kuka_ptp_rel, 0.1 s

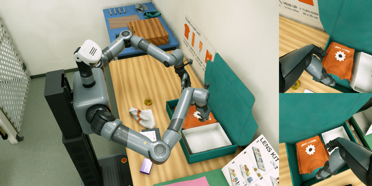R joints 57 53 -43 100 76 -87 108, 624 -117 205, -16 68 -72, 57 -53 -63, 86, tips 16 -5 124, 28 98 125, 6 98 125, -17 98 122. L joints 88 61 -82 101 96 -64 113, 622 73 206, -18 -68 -72, -58 -52 63, 86, tips 17 5 124, 28 -98 125, 6 -98 125, -17 -98 121. Torso joints 633. Base. Camera 150 -934 1214, 12 72 -69, 97 -22 -6

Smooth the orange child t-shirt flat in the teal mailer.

R: PTP_REL {A1 -0.37, A2 -0.38, A3 0.75, A4 -0.09, A5 1.29, A6 -0.52, A7 3.60}
R: GRIP(91.6)
R: SET_thumb({thumb_x -0.1, thumb_y -1.0, thumb_z 0.0})
R: SET_index({index_x 0.1, index_y 1.2, index_z 0.0})
R: SET_middle({middle_x 0.0, middle_y 1.1, middle_z 0.0})
R: SET_ring({ring_x -0.3, ring_y 1.8, ring_z 0.1})
L: PTP_REL {A1 -0.32, A2 -0.13, A3 0.58, A4 -0.26, A5 1.69, A6 -0.23, A7 2.75}
L: GRIP(91.7)
L: SET_thumb({thumb_x -0.1, thumb_y 2.1, thumb_z 0.0})
L: SET_index({index_x 0.3, index_y -2.0, index_z 0.5})
L: SET_middle({middle_x 0.0, middle_y -1.1, middle_z 0.0})
L: SET_ring({ring_x -0.1, ring_y -1.1, ring_z 0.0})
